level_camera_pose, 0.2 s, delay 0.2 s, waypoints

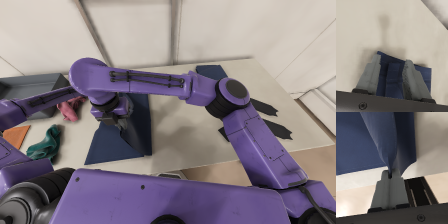R -168 383 187, 1 100 -6, 99 0 13, 4. L -337 539 536, 37 65 67, 81 -58 11, 37. Base. Head 6 57. Camera 1415, 0 84 54, 100 0 0
R458596297501600494599500513004 L416635384537565567581442511037 B500500500 E500500

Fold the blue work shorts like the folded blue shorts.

R458596297501600495599500514000 L407624380530574560588454513042
